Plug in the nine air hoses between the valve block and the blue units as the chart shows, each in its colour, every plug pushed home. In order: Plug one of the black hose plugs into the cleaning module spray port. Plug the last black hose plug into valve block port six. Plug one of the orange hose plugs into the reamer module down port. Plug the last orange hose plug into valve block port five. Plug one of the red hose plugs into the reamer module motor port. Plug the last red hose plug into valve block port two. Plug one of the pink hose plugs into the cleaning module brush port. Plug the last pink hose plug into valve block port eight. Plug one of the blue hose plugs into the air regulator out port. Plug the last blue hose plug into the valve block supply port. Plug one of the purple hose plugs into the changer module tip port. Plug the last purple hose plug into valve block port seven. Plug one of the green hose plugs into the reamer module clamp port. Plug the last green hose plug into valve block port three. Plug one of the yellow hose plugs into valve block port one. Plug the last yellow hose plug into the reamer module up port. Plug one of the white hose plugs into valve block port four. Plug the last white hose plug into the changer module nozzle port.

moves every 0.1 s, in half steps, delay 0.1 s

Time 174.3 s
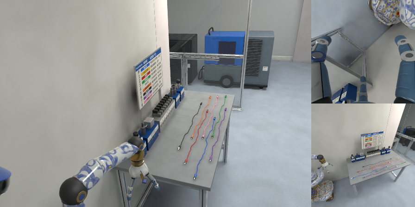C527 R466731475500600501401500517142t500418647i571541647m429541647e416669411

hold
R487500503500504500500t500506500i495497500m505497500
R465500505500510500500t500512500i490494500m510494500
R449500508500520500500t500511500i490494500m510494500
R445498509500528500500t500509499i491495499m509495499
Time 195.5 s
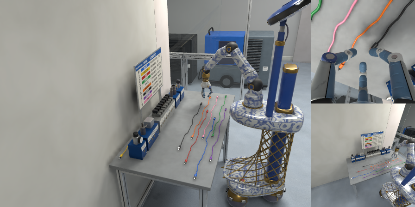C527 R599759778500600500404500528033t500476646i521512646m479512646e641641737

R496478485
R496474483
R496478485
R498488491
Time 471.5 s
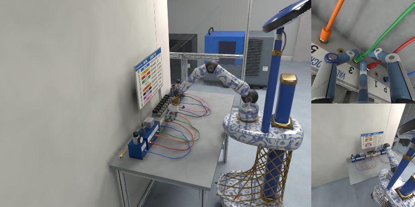C527 R512765697469594512481506402027t500479646i518510647m480510647e591653675

R536434465498480491500i503502500m489502500
R538428446496472488500m502502500
R533430427497466487500m507501500
R524436413497464487500m508500500
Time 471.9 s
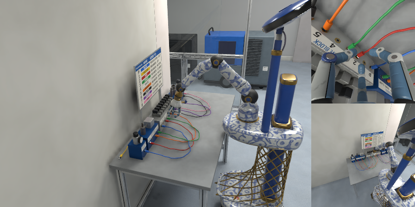C527 R519751687474596505500506400036t500476646i521512647m474513647e600643673

R517444404499464486500
R510450402499464486500
R507452398499464486500
R508452396500462487500
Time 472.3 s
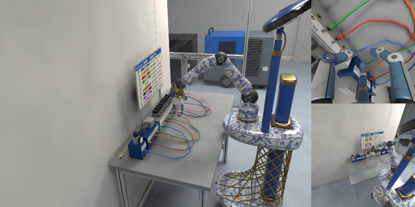C527 R522740666482598499526504404033t500476646i521512647m478512647e603638667

R509454397500462487500
R508452396503464487500
R506454397503464487500
R507456398503466487500
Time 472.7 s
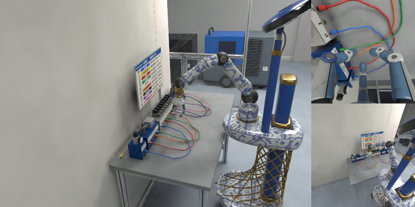C527 R524730644491600498551503414033t500476646i521512647m479512647e603637660

R507458401504466489500
R506460410504468489500
R504468429504476492500
R504478451502484496500
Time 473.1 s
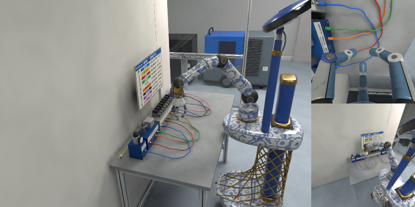C527 R525722625499600500569501427033t500476646i521512647m479512647e599639653

R503488475500490497500
hold
R500500500500500500500
hold
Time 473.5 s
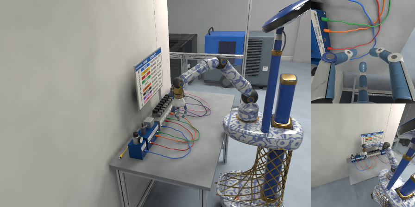C527 R526721622500600500572500430033t500476646i521512647m479512647e599639652

hold
hold
B503504500
B510510500
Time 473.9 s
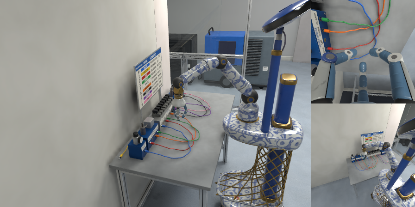C527 R526721622500600500572500430033t500476646i521512647m479512647e598639651

B517518500
B523525500
B528531500
B533536500
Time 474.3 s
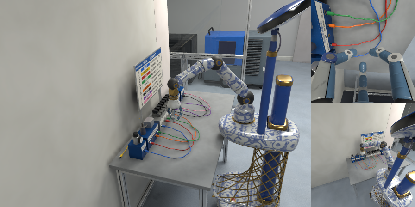C527 R513721615500600500572500430033t500476646i521512647m479512647e586639646

R498500501 B539541500
B542544500
B543547500
B544549500
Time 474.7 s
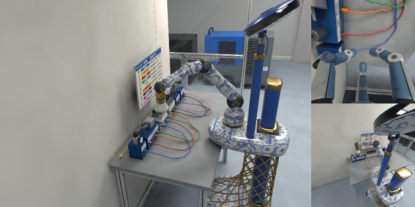C527 R491721605500600500572500430033t500476646i521512647m479512647e564639635

B545548500
B543546500
B540544500
B537541500
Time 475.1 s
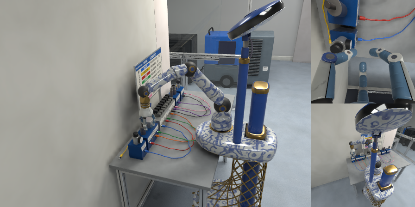C527 R466721593500600500572500430033t500476646i521512647m479512647e539639623

B533535500
B528529500
B521522500
B513515500
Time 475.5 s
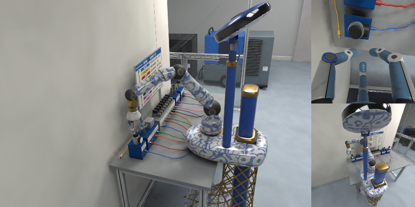C527 R450721586500600500572500430033t500476646i521512647m479512647e524639616

B507508500
hold
hold
hold
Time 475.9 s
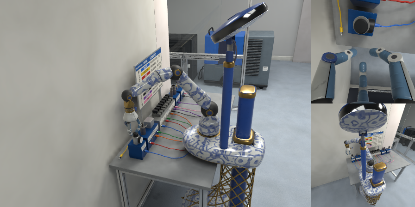C527 R448721585500600500572500430033t500476646i521512647m479512647e521639615

hold
R476500509501496502500
R450500520501492502500
R422506530503486503500
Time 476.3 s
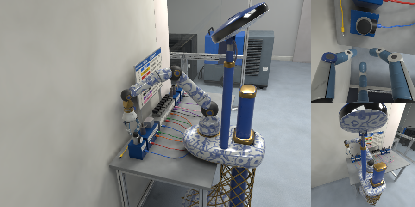C527 R443721587499600501574501432033t500476646i521512647m479512647e518642615

R408512536505480506500
R408532536505476509500
R418554533505474509500
R441578525505474509500
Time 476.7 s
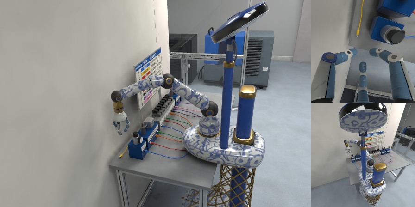C527 R425727594495600503584506445033t500476646i521512647m479512647e506656615

R463598515505476509500
R482608507503476510500
R493610501503476510500
R498606501501484507500
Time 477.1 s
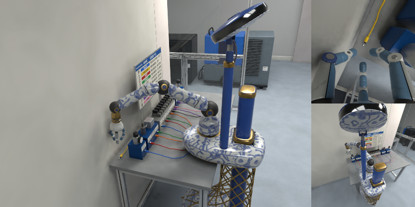C527 R419749597489599505591512461033t500476646i521512647m479512647e501664616

R500598500501492504500
R500578500
R500554500
R500528500
